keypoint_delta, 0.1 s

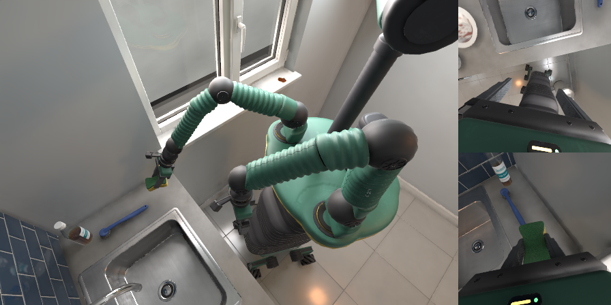R -355 949 496, -49 85 -18, -35 0 94, 48. L 35 760 264, 0 100 0, -24 0 97, 110. Base. Camera 2010, 0 82 57, 100 0 0

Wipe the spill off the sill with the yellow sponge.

R537463517492503514507503509 L500500500500500500500500500 B500500500
